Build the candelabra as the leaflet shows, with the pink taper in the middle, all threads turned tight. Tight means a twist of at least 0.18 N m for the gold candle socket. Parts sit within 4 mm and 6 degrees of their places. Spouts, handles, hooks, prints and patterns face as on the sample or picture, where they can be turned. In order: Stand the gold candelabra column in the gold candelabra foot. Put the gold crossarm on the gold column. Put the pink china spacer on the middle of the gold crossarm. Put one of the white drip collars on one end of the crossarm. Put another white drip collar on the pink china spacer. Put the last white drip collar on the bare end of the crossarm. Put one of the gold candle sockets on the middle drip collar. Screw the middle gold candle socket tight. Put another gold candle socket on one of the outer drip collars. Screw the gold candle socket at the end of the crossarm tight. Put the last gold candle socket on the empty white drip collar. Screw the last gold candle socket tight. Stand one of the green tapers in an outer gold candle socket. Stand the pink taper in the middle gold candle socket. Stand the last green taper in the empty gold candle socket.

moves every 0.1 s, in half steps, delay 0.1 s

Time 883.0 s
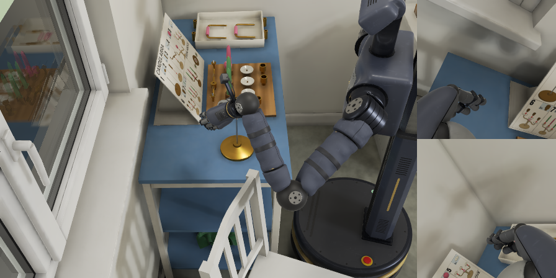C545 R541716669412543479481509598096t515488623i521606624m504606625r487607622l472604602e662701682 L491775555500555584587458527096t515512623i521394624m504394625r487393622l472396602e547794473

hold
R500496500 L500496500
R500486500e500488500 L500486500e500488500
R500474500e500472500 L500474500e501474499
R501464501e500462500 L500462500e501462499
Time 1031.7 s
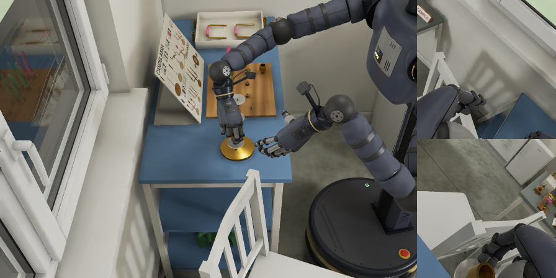C545 R507787533500600501534500406028t516525625i523568625m507568626r490540566l479539560e550739613 L531735487461555574564458565096t515512623i521394624m504394625r487393622l472396602e619754440

R500498500500488500500t499500499i500496500m500494499
R499500501501524501500t499501499i500495500m500499499
R499502501501554501500t499505499i500499500m500498499e497512570
R497500503500574500500t500511498i500499499m500497499l500500499
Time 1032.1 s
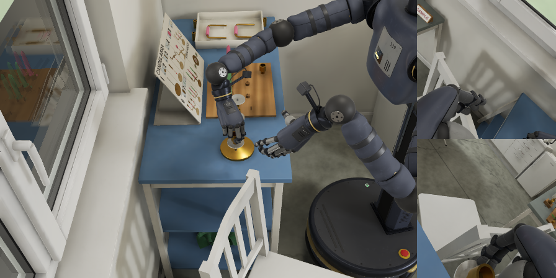C545 R507787533500600500540500408026t515524625i524564626m507565626r490540566l479539560e550738609 L531735486461554574564458565096t515512623i521394624m504394625r487393622l472396602e619754440

R497500503500584500500t502515497i499497499m499494498r500500497l501500497
R499500501499584501500t502513497i499495498m499493497
R500500500499582501500t502510498m499493498r500500497l501501497
R500498500499582499500t501512497i499494498r500500497l501500497e503502524
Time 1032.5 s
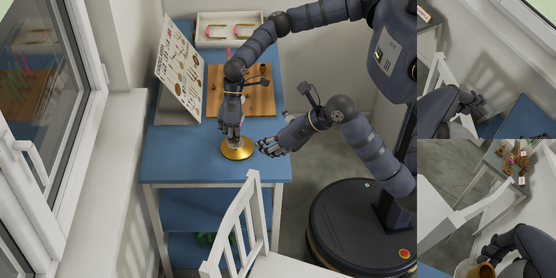C545 R507787534499600501475501403023t515527625i524566625m506565625r490540563l479539557e550739624 L531735487461554574564458565096t515512623i521394624m504394625r487393622l472396602e619754440

R500498500499584499500t502513497i499493499m500492498l500500498
R500500500500588500500m500492497r500500497l500500498
R500500500500592500500r500500497l500500498
R501500499500600500500i499493498l500501498
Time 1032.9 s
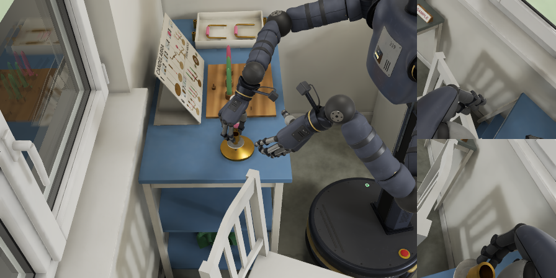C545 R507787534500600501422501437023t516527625i524565626m506565626r491540560l479539554e551740627 L531735487461555574564458565096t515512623i521394624m504394625r487393622l472396602e619754440

R501500499500608500500e500508428
R500500500500610500500r499501499l500501499
R500498500500606500500t501508498i499496499m500496498r500501499
R501498499501594499500t500502500i500499500m500499500r500500501
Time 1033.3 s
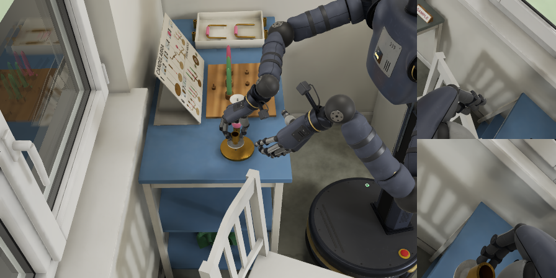C545 R507787534500600500400500501023t515527625i524565625m506565626r490540558l479540552e551743613 L531735487461555574564458565096t515512623i521394624m504394625r487393622l472396602e619754440

R503500500501572499500t500499500i500502500m500501500r500499501l500499501e512494423
R503500500501538499500t501498500i500503500m500502500
R501500501501502499500t501497500i500504500m500503500
R501500501500466500500t500494500i500506500m500506500r500500501l501500501
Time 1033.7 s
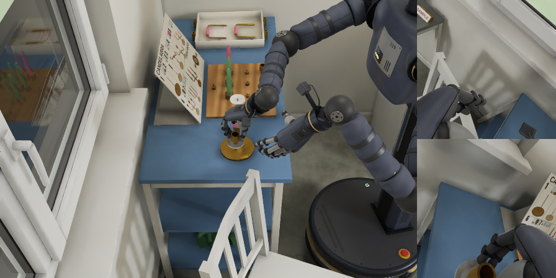C545 R507787533500600500413500550028t515525625i524567626m506567626r490539559l478540553e553742598 L531735486461554574564458565096t515512623i521394624m504394625r487393622l472396602e619754440

R500500503500436500500t500497500m500505500r500500502l500500503
R500500503500412500500m500503499r500501505l500500503
R499500501500398500500l500500503e489490594
R500500500500392500500r500501503l500500503
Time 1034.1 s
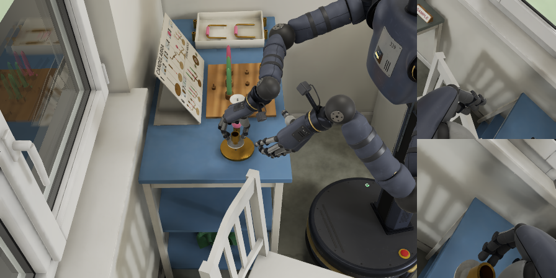C545 R507787533500600500400500510036t515521625i524573626m506573626r490539561l478540555e551743610 L531735487461554574564458565096t515512623i521394624m504394625r487393622l472396602e619754440

R500498500500394500500i500499500r500500502
R500498500500402500500r500500502e498482557
R500498500499408499500r500500502l501500501
R499500501499414499500e497480521
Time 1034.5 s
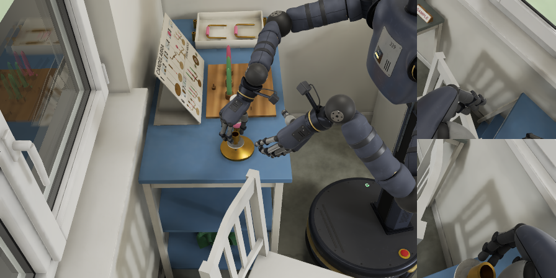C545 R507787533500600502428501431036t515521625i524572626m506573625r490540565l478540558e550740625 L531735487461555574564458565096t515512623i521394624m504394625r487393622l472396602e619754440

R497498500497418500500
R497498500497420500500l500500501
R499500499499418499500
R500500500500416500500
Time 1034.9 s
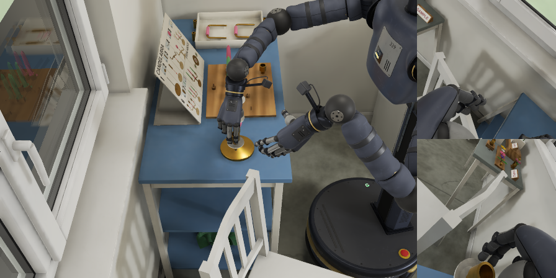C545 R507787534500600501481501402036t515521625i524572626m506573625r490540566l479539559e550738626 L531735487461555574564458565096t515512623i521394624m504394625r487393622l472396602e619754440

R501500499500416500500t500506500i500494500m500495500
R501500499500418500500
R501498499500436500500t500506500i499494500m500495500
R501498499500470500500i499494500m500495500
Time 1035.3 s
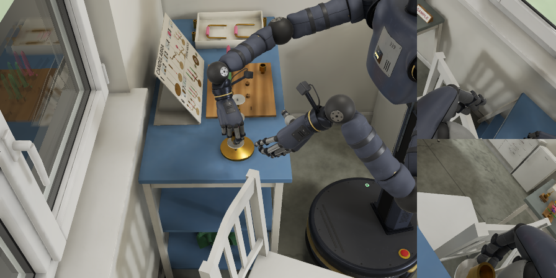C545 R507787533500600500540500408027t516525625i524567626m506568625r490540566l479539560e550737611 L531735487461555574564458565096t515512623i521394624m504394625r487393622l472396602e619754440

R500498500500508503500t499501499i500494500m500495500
R499500501500540503500i500498499m500495500
R497500503500564500500t499504499i500497499m501500500e499512577
R497500503500578500500t501509499i499496499m500498499r500500499l500500499
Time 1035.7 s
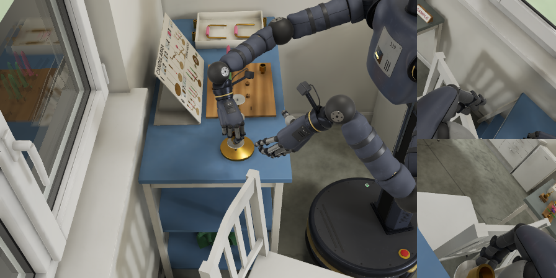C545 R507787533500600500528500404025t515524625i524563626m506564626r490540566l479539560e550738611 L531735487461554574564458565096t515512623i521394624m504394625r487393622l472396602e619754440

R497500503500586500500t502513498i499493499m500496498r500500497l500500498
R499500501500586500500t502514497i498491498m499493497l501500497
R499500501499582501500r500500497
R499500501499582501500r500500497l501501498
